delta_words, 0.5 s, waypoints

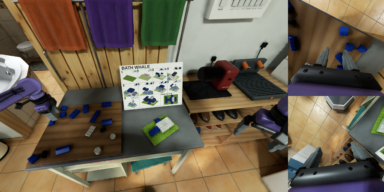R 398 402 190, 0 100 0, -82 0 57, 94. L -512 542 397, 1 100 0, -35 0 94, 44. Base. Camera 640, 0 70 71, 100 0 0

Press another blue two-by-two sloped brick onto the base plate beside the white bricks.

R right 0 L left 63 down 35 near 2 ccw 3 tipleft 1 B500500500
